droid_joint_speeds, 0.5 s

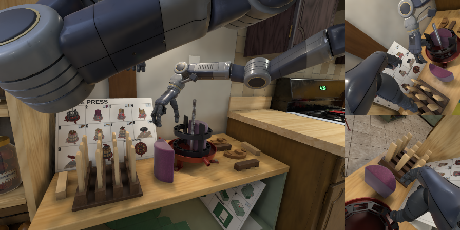R joints -20 70 -54 29 84 -78 -61, 488 181 194, -14 -8 -99, -22 97 -4, 74, tips 15 2 124, 24 91 126, 6 92 125, -10 40 66, -22 39 59. L joints 82 68 -48 113 88 -99 -8, 387 329 402, 0 0 -100, -87 50 0, 96, tips 15 12 123, 21 -106 124, 4 -106 125, -13 -107 122, -28 -104 102. Torso joints 657. Base. Camera -131 421 383, 90 -38 -23, -38 -92 4

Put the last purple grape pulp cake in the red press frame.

[-0.31, -0.07, -0.01, -0.05, -0.04, 0.02, -0.24, 0.24, 0.000, 0.000, 0.000, 0.000, 0.000, 0.000, 0.000, 0.000, 0.000, 0.000, 0.000, 0.000, 0.000, 0.000, 0.000, 0.00, 0.00, 0.00, 0.00, 0.00, 0.00, 0.00, 0.00, 0.000, 0.000, 0.000, 0.000, 0.000, 0.000, 0.000, 0.000, 0.000, 0.000, 0.000, 0.000, 0.000, 0.000, 0.000, 0.000, 0.000, 0.000, 0.000]
